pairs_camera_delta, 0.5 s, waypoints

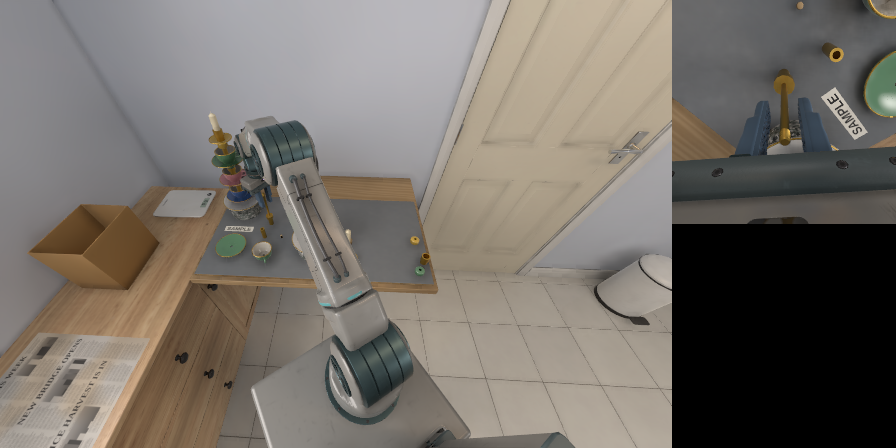R -257 -83 890, 0 68 73, -61 58 -54, 26. Base. Head -31 48. Camera 1553, 0 -67 -74

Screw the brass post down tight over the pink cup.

position x=+0 y=+0 z=-1 rotation rx=+0.1 ry=+0.0 rz=+0.0 grip=-26 | base forward=+0 left=+0 turn_left=+0.0 | head pan=+0.1 tilt=+0.0
